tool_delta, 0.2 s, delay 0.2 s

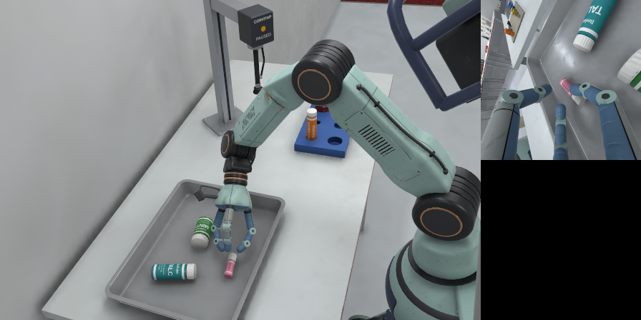R -98 886 769, -13 62 -77, 11 78 61, 33, tips 0 -25 146, 21 12 146, -21 12 146. Camera 950, -5 63 78, 100 8 0

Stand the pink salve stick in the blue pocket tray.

R500508510501501501499i500500500m500500500
